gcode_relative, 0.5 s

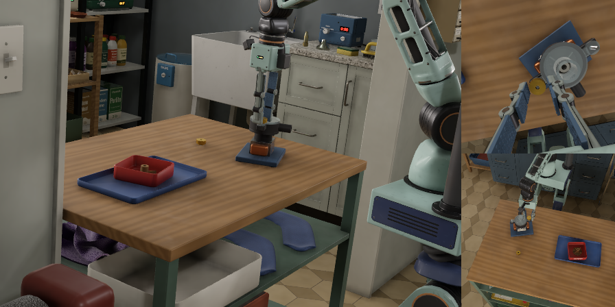R 504 63 1013, 1 0 -100, 16 -99 0, 34. Base. Camera -704 1561 1469, 63 -72 -28, -73 -68 10

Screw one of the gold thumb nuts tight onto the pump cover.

G91 G1 X0.0 Y0.0 Z0.0 A0.0 B0.0 C23.5 S33.8
